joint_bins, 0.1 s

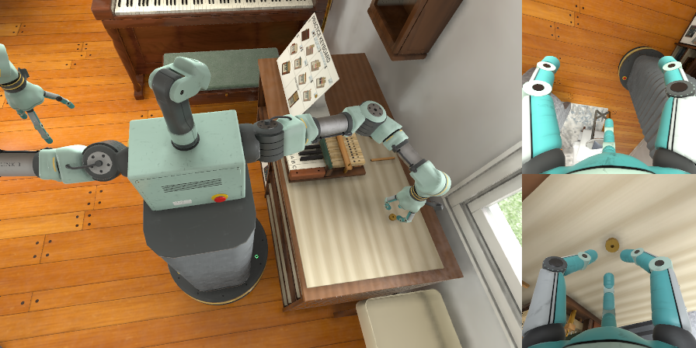R joints 63 71 121 82 66 101 -126, -120 -709 71, 0 1 -100, -49 87 1, 39, tips 0 -28 146, 24 14 146, -24 14 146. L joints 130 89 -101 122 -135 151 -75, 289 453 301, 0 0 -100, 64 -76 0, 142, tips 0 82 147, 71 -41 147, -71 -41 147. Torso joints 335. Base. Camera -415 -82 1082, 46 -13 -88, -18 -98 5

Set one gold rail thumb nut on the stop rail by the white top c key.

128 128 129 127 128 127 128 72 128 128 128 128 128 128 128 128 128 128 128 128 128 128 128 128 255 128 128 128 128 128 128 128 128 128 128 128 128 128
